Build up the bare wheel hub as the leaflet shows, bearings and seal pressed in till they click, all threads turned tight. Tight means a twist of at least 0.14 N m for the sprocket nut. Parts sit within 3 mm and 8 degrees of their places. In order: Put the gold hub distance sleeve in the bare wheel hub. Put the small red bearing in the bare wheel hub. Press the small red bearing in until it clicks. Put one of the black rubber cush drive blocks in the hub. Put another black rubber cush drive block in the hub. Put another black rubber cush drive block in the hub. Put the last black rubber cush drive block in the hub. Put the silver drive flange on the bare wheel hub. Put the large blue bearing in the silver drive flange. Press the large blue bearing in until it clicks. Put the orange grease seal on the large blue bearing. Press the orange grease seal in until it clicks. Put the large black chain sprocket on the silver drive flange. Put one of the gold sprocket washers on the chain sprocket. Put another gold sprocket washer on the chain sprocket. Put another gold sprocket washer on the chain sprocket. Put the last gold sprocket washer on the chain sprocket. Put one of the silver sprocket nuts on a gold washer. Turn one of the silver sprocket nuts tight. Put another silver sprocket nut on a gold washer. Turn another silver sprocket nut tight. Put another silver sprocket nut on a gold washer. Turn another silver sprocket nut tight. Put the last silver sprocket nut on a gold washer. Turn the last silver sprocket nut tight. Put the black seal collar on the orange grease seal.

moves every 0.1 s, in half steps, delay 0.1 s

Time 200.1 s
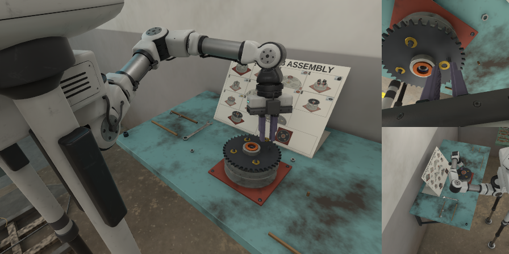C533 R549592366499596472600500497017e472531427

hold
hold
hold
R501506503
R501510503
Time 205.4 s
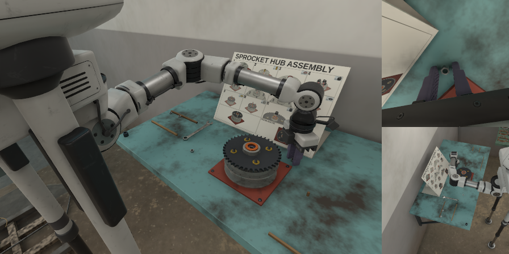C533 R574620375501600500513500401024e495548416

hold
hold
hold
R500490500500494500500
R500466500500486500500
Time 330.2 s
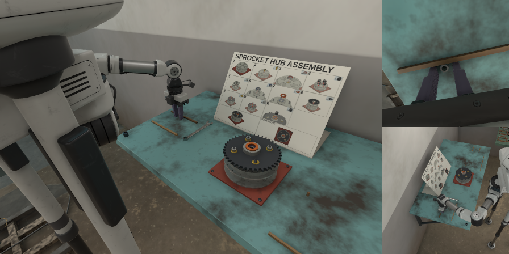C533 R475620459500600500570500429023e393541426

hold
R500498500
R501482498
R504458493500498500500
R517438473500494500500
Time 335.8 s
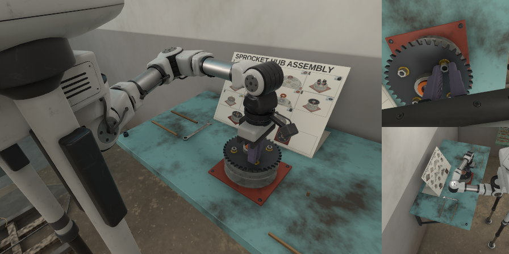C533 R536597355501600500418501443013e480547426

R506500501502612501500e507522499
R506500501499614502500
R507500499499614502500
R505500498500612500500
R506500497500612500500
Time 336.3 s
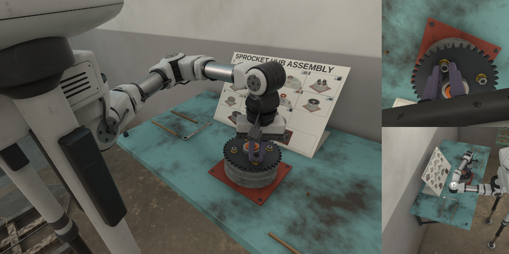C533 R537597355501600500407500537013e482552426

R505500496500614500500e501482498
R505500496500614500500
R503500495500612500500
R503500495500612500500
R501500494502614501500
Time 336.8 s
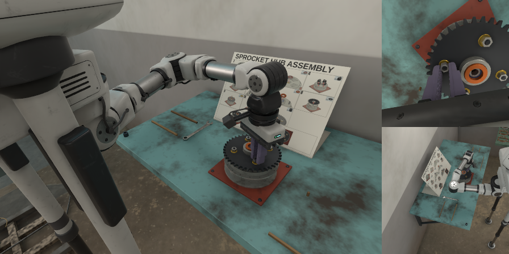C533 R538597354501600500480500598013e482551425

R501500494502614501500
R499500493501614503500
R498500495500606500500
R497500496500568500500
R499500497500528500500
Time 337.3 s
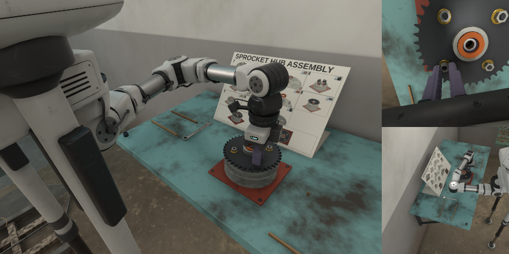C533 R538597353501600500563500578013e484554425

hold
hold
R501500498500500500510
R500500500500500500507
hold
R500500500
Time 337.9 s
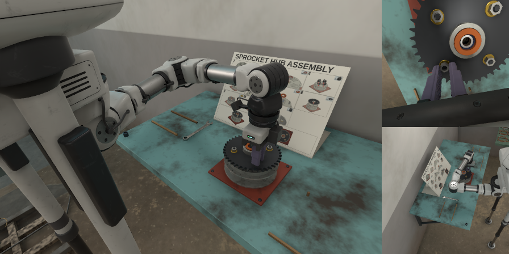C533 R538597353501600500565500576023e484554424

R500500500500492500500
R501500503500454500500e500504500
R500500504500412500500
R500500504500388500500
R500500504500384500500
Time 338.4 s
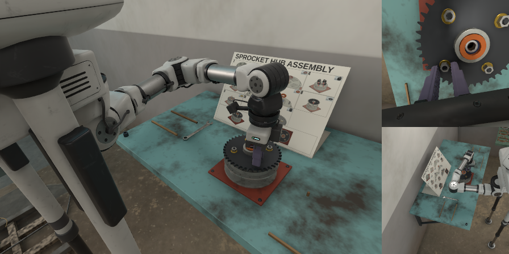C533 R538597354501600500530500595020e483553425

R500500504500384500500
R500500504500384500500
R498498504501384498500
R496498503501384498500
R495500502498384499500
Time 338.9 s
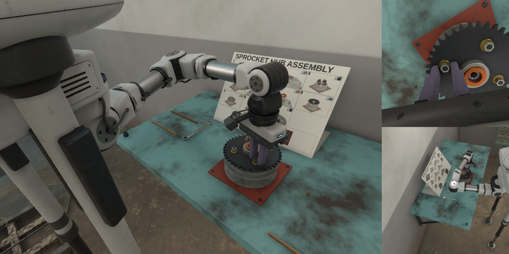C533 R537597355501600501435500576020e482548425

R495500502498384499500
R497500501500384500500e495486502
R498498499500384500500
R498500499500384500500
R496500498500384500500
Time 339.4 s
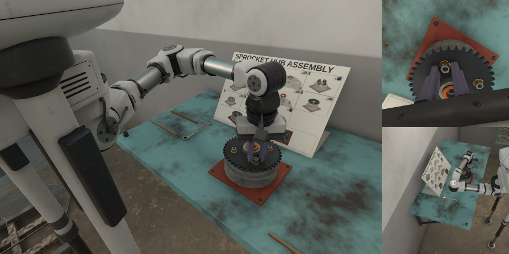C533 R537597355500600500401500485020e480543425

R496500498501384498500
R499498497501384498500
R499498497500384500500
R501500498498384499500e498480495
R501500498500384500500
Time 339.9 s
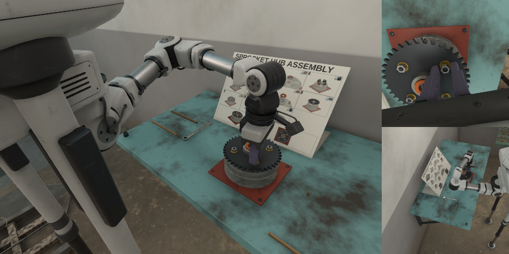C533 R536597354500600500461500408020e479536424

R501500498500384500500
R501498498501384498500
R502500501501384498500
R499500502500384500500
R502500501500392500500e497484496
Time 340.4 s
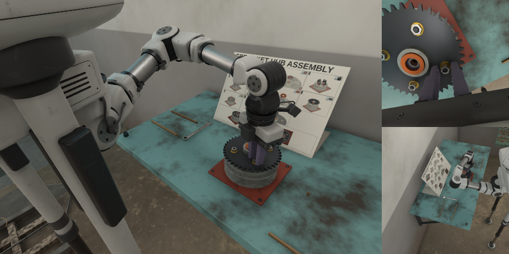C533 R537597354500600500558500418020e478528422

R502498501500428500500
R500500500e501508503
hold
hold
hold
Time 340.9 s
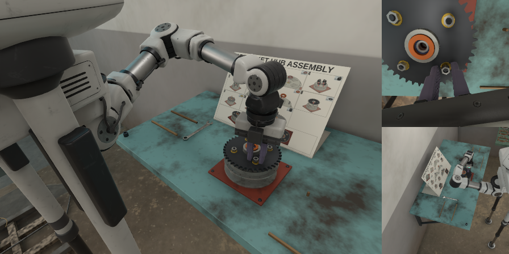C533 R537597354500600500586500449020e478528423

R500500500500500500480
hold
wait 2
R500500500
hold
R500500500500524500500
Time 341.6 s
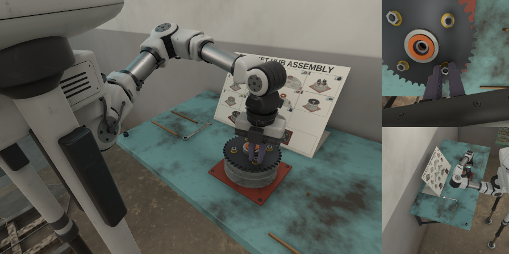C533 R537597354500600500586500449012e478528422

R500500500500568500500
R500500500500602500500
R500500500500614500500
R500500500500614500500
R500500500500614500500
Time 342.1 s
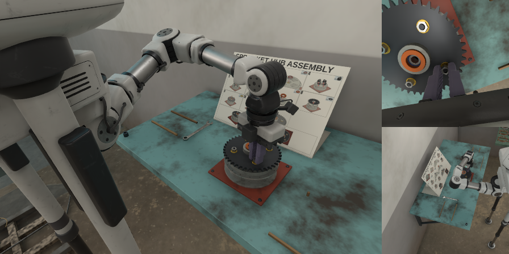C533 R537597354500600500533500406012e479534424

R500500500500616500500e506536506
R500500500500616500500
R500500500499616502500
R500500500499616502500
R500500500500616500500
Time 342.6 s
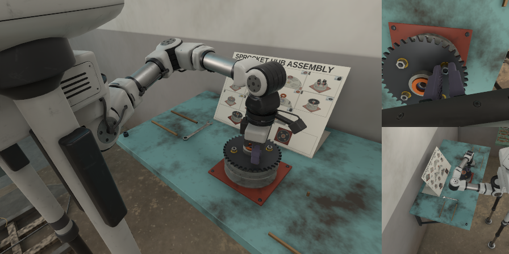C533 R537597354500600500437500422012e481541425

R500500500500614500500
R500500500500614500500
R500500500499616502500
R500500500499616502500e507530499
R500500500500616500500
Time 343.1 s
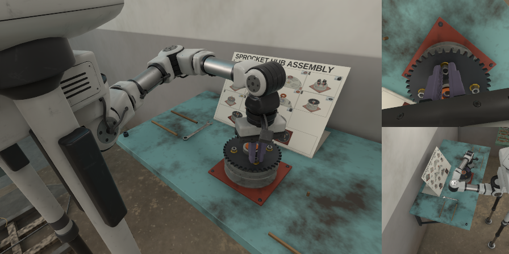C533 R536597354500600500401500512012e481547425

R502500501500616500500
R502500501500616500500
R502500501500614500500
R502500501502614501500
R502500501502616501500e503504499
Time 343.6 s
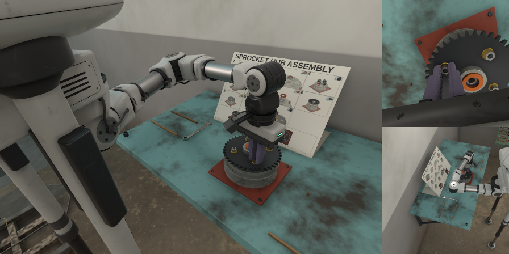C533 R536597354501600500457501590012e482552425

R502500501502616501500e501486498
R503500499500616500500
R503500499500614500500
R503500499500590500500
R501500498500548500500
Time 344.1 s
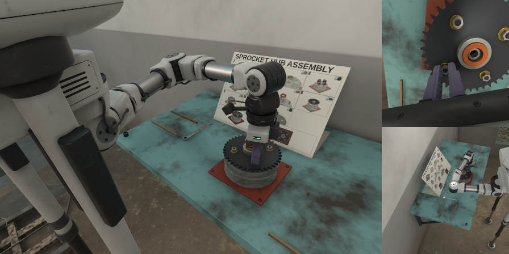C533 R536597354500600500552500585012e482552425

hold
R501500498500502500500
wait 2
R501500498500498500510
R501500498500498500508
hold
R501500498500500500500
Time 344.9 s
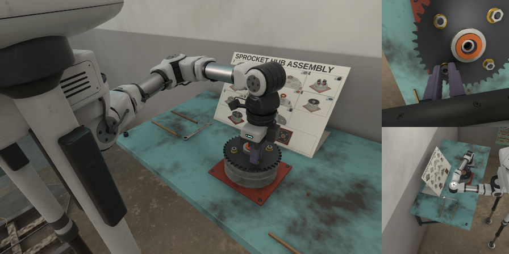C533 R536597354500600500563500578012e482552425

hold
hold
R500500500500492500500
R500500500500454500500
R500500500500414500500
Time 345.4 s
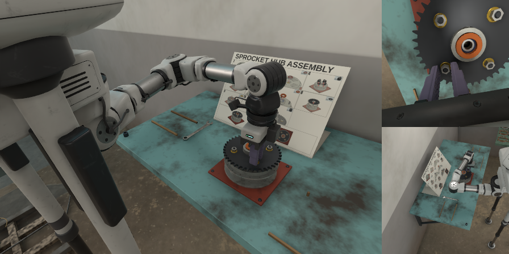C533 R537597354501600500560500580020e482551425

R500500500500390500500
R499500502500386500500
R500500500500384500500
R500500500500384500500
R500500500500384500500
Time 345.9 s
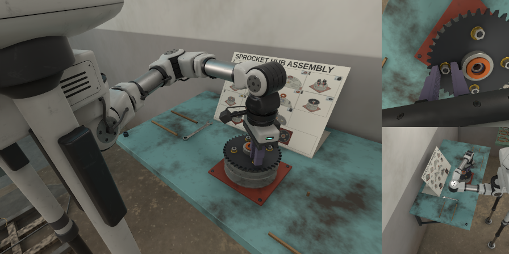C533 R537597354500600500469500595020e482546425

R499500502500386500500
R499500502501386498500
R500500500501384498500
R500500500500384500500
R500500500498386499500
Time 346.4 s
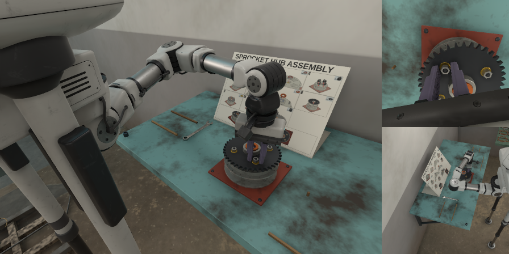C533 R537597354500600501403500524020e480540425

R500498500500386500500
R500500500500384500500
R500500500500384500500
R500500500501386498500e496476495
R500498500501386498500
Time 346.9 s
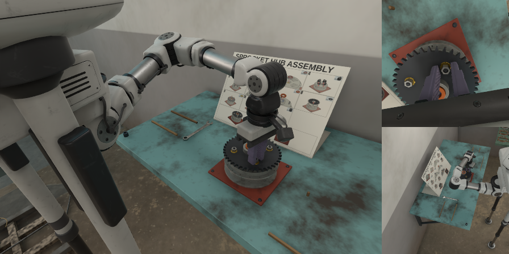C533 R537597354500600500428500431020e479533424

R500500500500386500500
R500500500500384500500
R500500500500384500500e497488496
R500500500501384498500e499504502
R500500500501386498500
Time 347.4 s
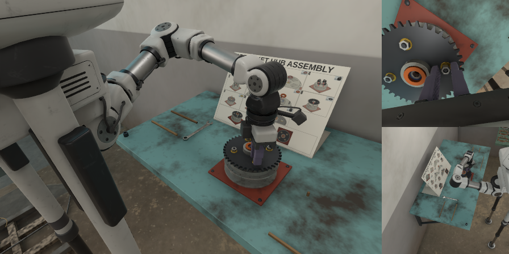C533 R537597354500600500520500402020e478529423

R500500500501386498500e501506503
R500500500500386500500e501506503
R500502500500384500500
R500500500500392500500e500502500
R501498498500430500500e501518507
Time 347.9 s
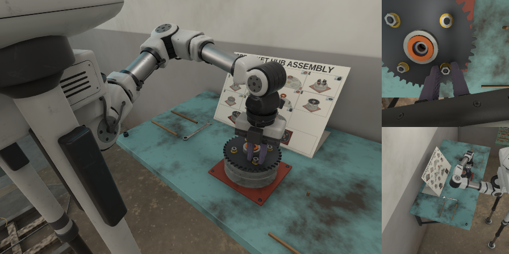C533 R537597354500600500593500464020e478528422

R500500500500470500500
hold
hold
hold
R500500500500502500480
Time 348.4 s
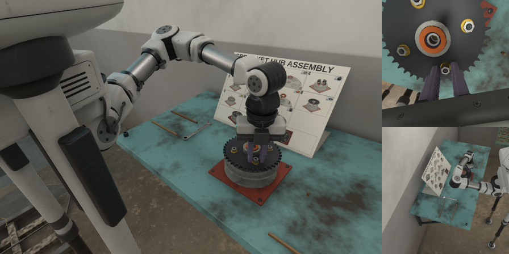C533 R537597354500600500599500485020e479530423

hold
hold
hold
hold
hold
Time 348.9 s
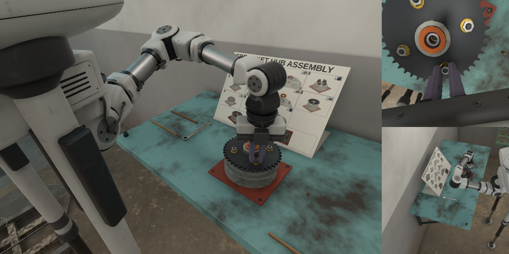C533 R537597354500600500599500485012e479530423

R500500500500524500500
R500500500500566500500
R500500500500600500500e505534507
R500500500500614500500
R500500500499616502500
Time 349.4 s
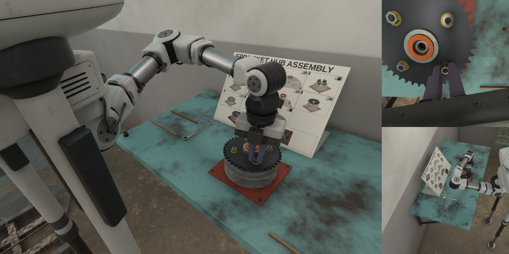C533 R537597354501600500573500432012e479535424

R500500500499616502500
R500500500500614500500
R500500500500614500500
R500500500499616502500e504530505
R500500500499616502500
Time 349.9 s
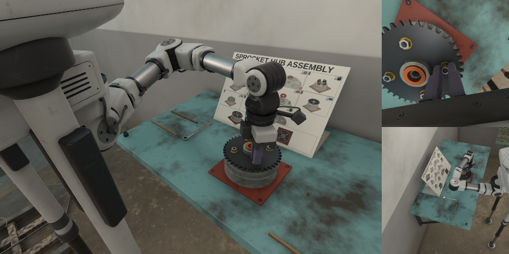C533 R537597354501600500482500402012e480541425

R500500500500616500500
R500500500500616500500
R500500500500616500500
R500500500500614500500e504524500
R500500500502614501500
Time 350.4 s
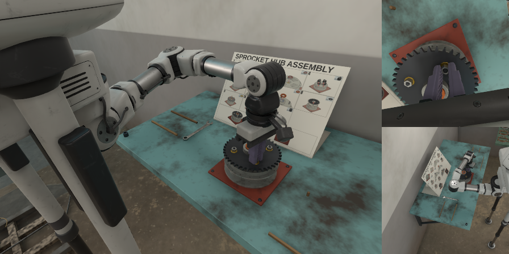C533 R537597354501600500407501463012e481547426

R500500500502616501500
R500500500500616500500
R500500500499616502500
R500500500502614501500e505520498
R501500498502614501500
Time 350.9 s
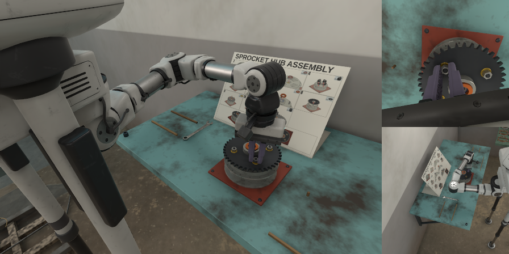C533 R537597354501600500419501559012e482552425

R500500500502616501500e501486498
R500500500499616502500
R500500500499616502500
R500500500501616503500
R500500500502616501500
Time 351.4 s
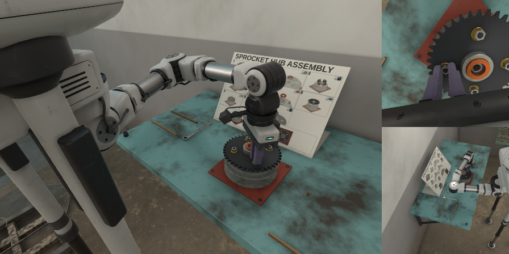C533 R537597354500600500508500600012e482552425

R501500498500614500500
R501500498500590500500
R500500500500548500500
R500500500500516500500
hold
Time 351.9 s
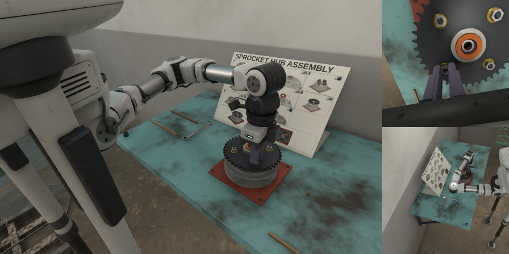C533 R537597354500600500564500577012e483554425

hold
R501500498500498500510
R501500498500498500508
R500500500500500500500
hold
hold
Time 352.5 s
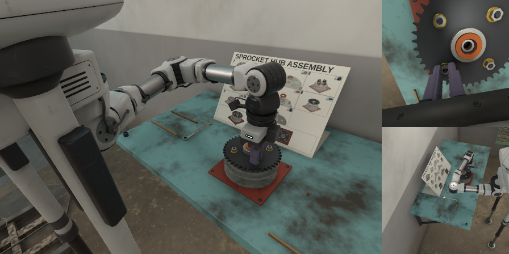C533 R537597354500600500564500577020e483554425

hold
R500500500500492500500
R500500500500456500500
R500500500500414500500
R500500500500390500500
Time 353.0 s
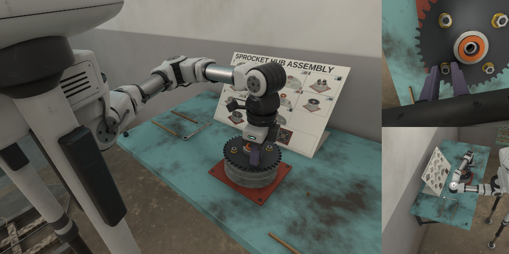C533 R537597354500600500539500592020e482553425

R500500500500386500500
R500500500500384500500
R500500500500384500500
R500500500500384500500e497490501
R500500500501386498500
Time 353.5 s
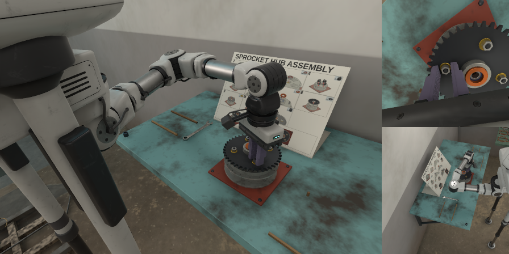C533 R537597354500600500443500582020e482548425

R500500500501386498500
R500500500500384500500
R500500500498384499500
R501500503500386500500
R500500500500386500500
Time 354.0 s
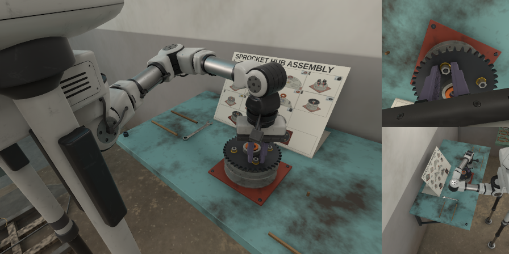C533 R537597354500600500400500496020e481543425

R500500500500384500500
R500500500501384498500
R500500500501386498500
R500500500500386500500e494478499
R500500500500384500500
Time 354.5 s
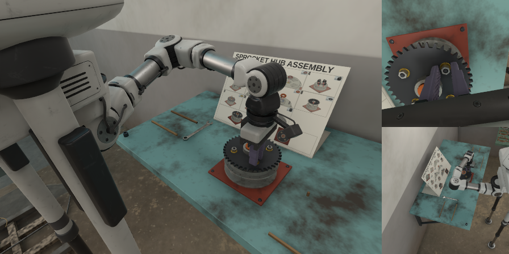C533 R537597354500600500450500413020e480536424

R500500500500384500500
R500498500501386498500
R500500500501386498500
R500500500500384500500
R500500500500384500500e498494499
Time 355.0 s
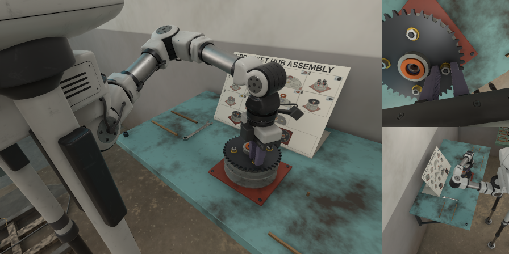C533 R537597354500600500547500412020e478528422

R500500500501386498500e500510504
R500500500501386498500
R500500500500392500500
R500500500500428500500
hold
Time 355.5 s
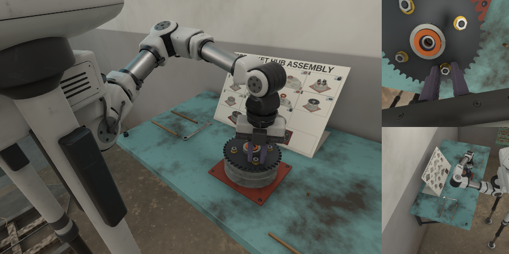C533 R537597354500600500599500483020e478525422

hold
hold
R500500500500500500480
hold
R500500500
hold
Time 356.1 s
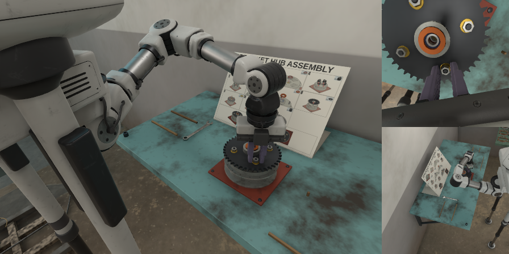C533 R537597354500600500599500484012e478525421

hold
hold
R500500500500524500500
R500500500500568500500
R500500500500602500500e505536512
R500500500500614500500
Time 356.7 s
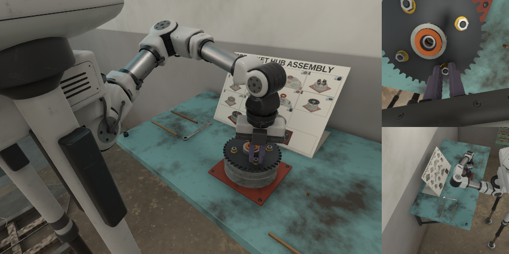C533 R537598354500600500590500455012e478529423

R500500500499614502500
R500500500499614502500
R500500500499616502500
R500500500499616502500
R500500500500616500500e507536504
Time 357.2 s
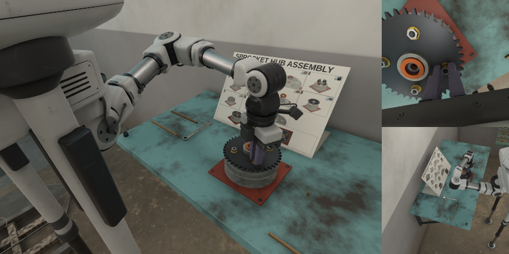C533 R537598354501600500510500401012e480536424

R500500500500614500500
R500500500499614502500
R500500500499616502500
R500500500500616500500
R500500500500616500500
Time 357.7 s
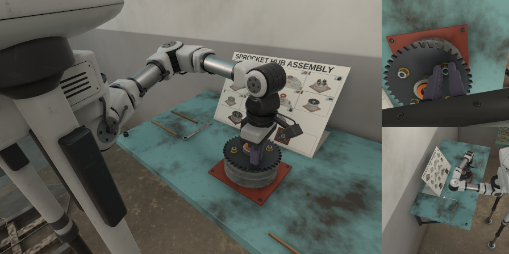C533 R537598354501600500421501438012e481543425

R500500500500616500500
R500500500500616500500
R500500500502614501500e504522502
R500500500502614501500
R502500501501616503500
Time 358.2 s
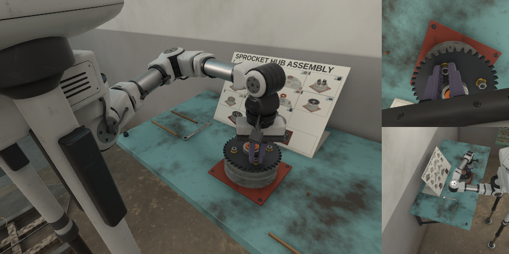C533 R536598354501600500406501534012e481549426

R502500501501616503500
R502500501502616501500
R502500501500616500500e506522497
R502500501500616500500
R502500501500614500500e498482499
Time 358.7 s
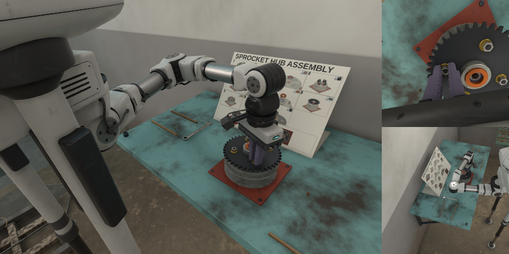C533 R536598354500600500479500598012e482554425

R503500499500614500500
R501500498500614500500
R501500498500592500500
R501500498500550500500
hold
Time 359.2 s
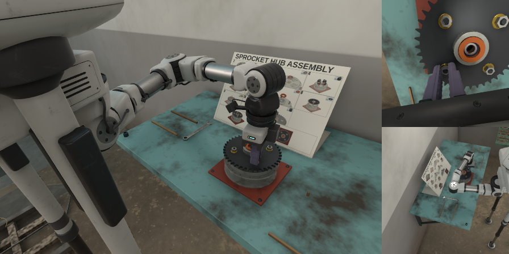C533 R536598354500600500563500578012e482552426

hold
hold
R501500498500498500510
R501500498500498500508
hold
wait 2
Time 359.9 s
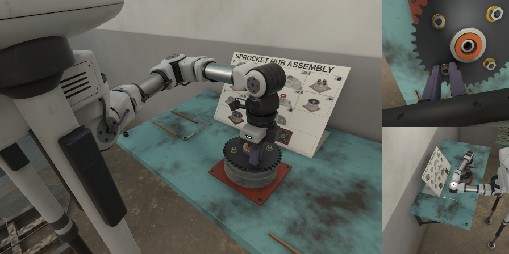C533 R537598354501600500565500576022e482552425

hold
R500500500500476500500
R500500500500434500500
R500500500500400500500
R499498502500386500500
